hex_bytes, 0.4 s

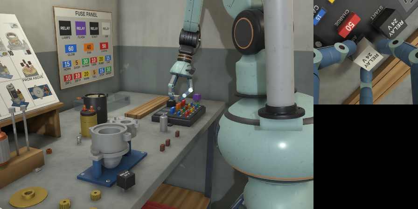R 81 270 1145, -21 96 -20, -97 -18 18, 34, tips 0 -23 146, 21 13 147, -23 14 146. Base. Camera 329, 0 26 97, 100 0 0

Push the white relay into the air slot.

84C8326EF800800800BC28007F08008008008008157EC800800800800
